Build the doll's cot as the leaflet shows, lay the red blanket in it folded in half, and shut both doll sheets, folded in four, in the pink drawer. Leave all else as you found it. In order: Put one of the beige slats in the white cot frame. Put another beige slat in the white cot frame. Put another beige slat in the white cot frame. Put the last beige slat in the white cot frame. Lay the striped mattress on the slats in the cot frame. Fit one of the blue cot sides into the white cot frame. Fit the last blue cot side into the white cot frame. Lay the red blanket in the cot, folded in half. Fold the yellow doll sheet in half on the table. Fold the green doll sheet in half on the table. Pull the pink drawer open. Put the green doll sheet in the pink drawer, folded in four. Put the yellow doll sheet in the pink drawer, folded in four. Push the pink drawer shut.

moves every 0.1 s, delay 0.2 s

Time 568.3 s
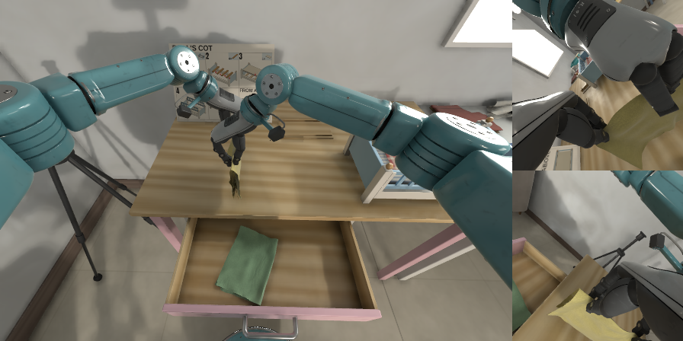C549 R483596341500600500400500507000t515537626i522550626m503553626e567554304 L486596370501599514401503487000t515463625i521449626m507450626e422543304 E500549

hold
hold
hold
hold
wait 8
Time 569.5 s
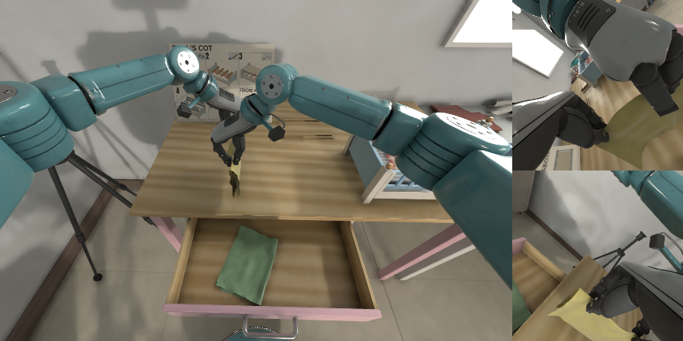C549 R483596341500600500400500507000t515537626i522550626m503553626e567554304 L486596370501599514401503487000t515463625i521449626m507450626e422543304 E500549

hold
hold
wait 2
B498499500
B492494500
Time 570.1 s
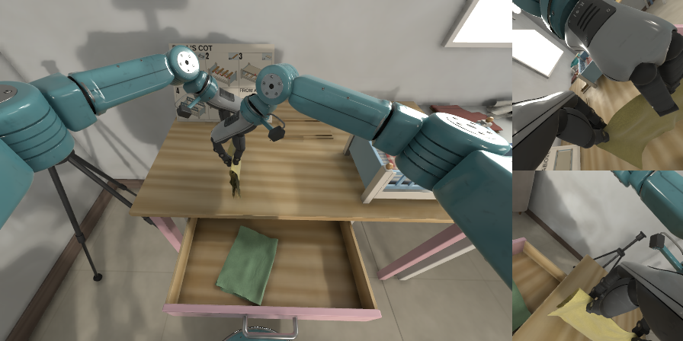C549 R483596341500600500400500507000t515537626i522550626m503553626e567554304 L486596370501599514401503487000t515463625i521449626m507450626e422543304 E500549

B483486500
B474477500
B466470499
L501499499 B460465499
